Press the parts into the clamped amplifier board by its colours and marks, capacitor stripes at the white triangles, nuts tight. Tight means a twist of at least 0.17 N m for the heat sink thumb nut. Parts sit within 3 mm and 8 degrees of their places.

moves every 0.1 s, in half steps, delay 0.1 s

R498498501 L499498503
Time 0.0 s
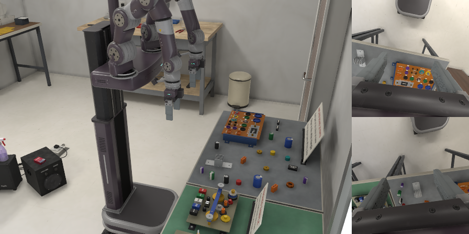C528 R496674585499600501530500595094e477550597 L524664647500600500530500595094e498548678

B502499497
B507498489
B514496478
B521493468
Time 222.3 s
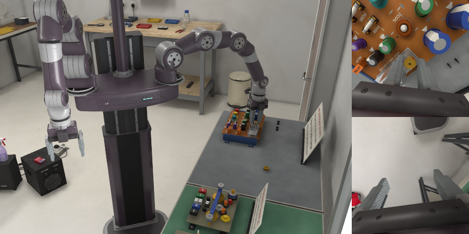C528 R402674505500600501597500526094e401550526 L604717639500600500587500549032e565603625

L499498498501384502500
L497498499501382502500
L497498499500382500500
L497498499500384500500
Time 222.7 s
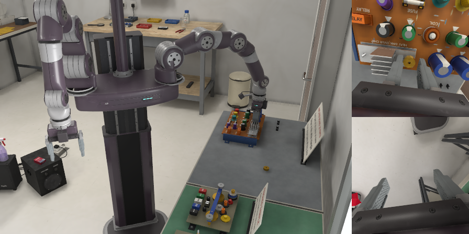C528 R402674505500600501597500526094e401550526 L604717639500600500516500599032e565603625

L497498499500384500500
L497498499500382500500
L497496499500382500500
L500496500502384499500
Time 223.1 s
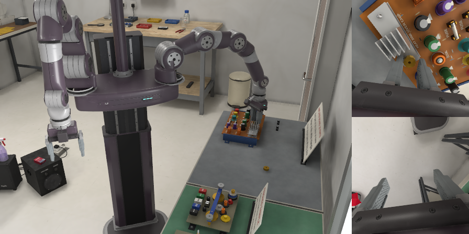C528 R402674505500600501597500526094e401550526 L603717639500600500433500574032e565603625

L500498500502384499500
L497498499500384500500
L497498499500384500500
L498498501500382500500
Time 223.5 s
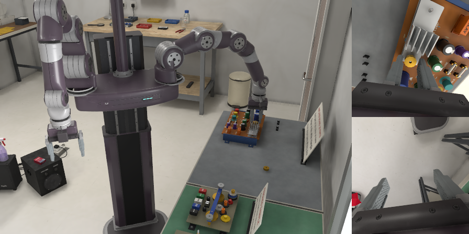C528 R402674505500600501597500526094e401550526 L603717639500600500400500495032e565603625

L500498500502382499500
L499498498502384499500
L497498499499384498500
L498498501499382498500
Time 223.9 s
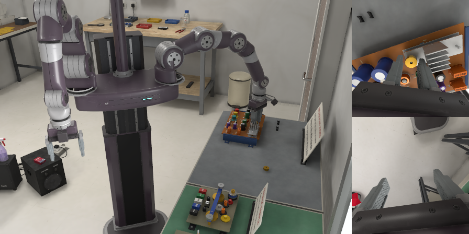C528 R402674505500600501597500526094e401550526 L604717639500600500441500419032e565603625

L498498501500382500500
L497498499501404502500
L497500495502440499500
L497502495502470499500
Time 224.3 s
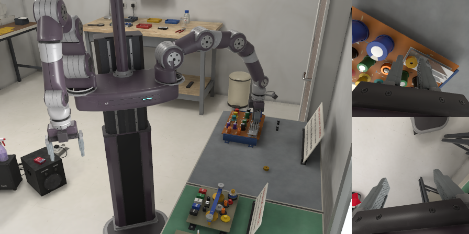C528 R402674505500600501597500526094e401550526 L603717639500600500507500400032e565603625

hold
L497498499500498500500
hold
hold
L498498501500500500468
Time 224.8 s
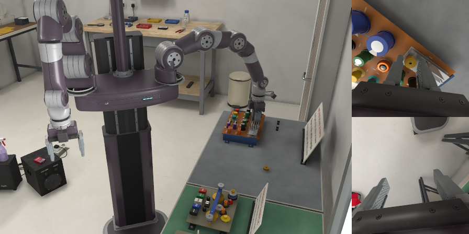C528 R402674505500600501597500526094e401550526 L603717639500600500512500401032e565603625

hold
hold
hold
L500498500500520500500
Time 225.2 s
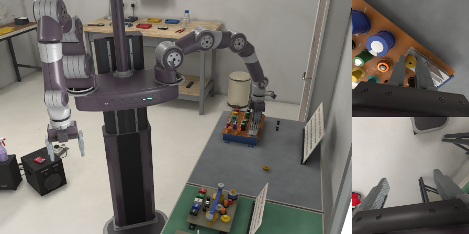C528 R402674505500600501597500526094e401550526 L603717639500600500513500401024e565603625

L500498500500550500500
L500498500500578500500
L500498500500594500500
L499498498500602500500
